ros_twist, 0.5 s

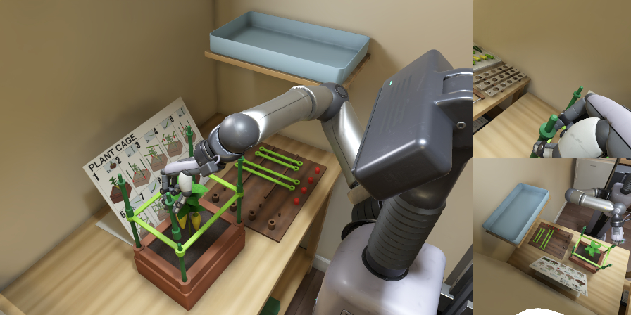R 433 56 1133, -3 47 -88, 100 6 0, 1, tips 12 28 104, 13 46 106, 5 37 59, -8 31 53. Base. Camera 87 392 1657, 39 -65 -65, -85 -52 1

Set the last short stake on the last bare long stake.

twist: {linear: {x: -0.017, y: 0.000, z: -0.031}, angular: {x: 0.03, y: -0.06, z: 0.00}}
gripper: {position: 0.000}
thumb: {thumb_x: 0.000, thumb_y: 0.000, thumb_z: 0.000}
index: {index_x: 0.000, index_y: 0.000, index_z: 0.000}
middle: {middle_x: 0.000, middle_y: 0.000, middle_z: 0.000}
ring: {ring_x: 0.000, ring_y: 0.000, ring_z: 0.000}
cmd_vel: {linear: {x: 0.000, y: 0.000}, angular: {z: 0.000}}
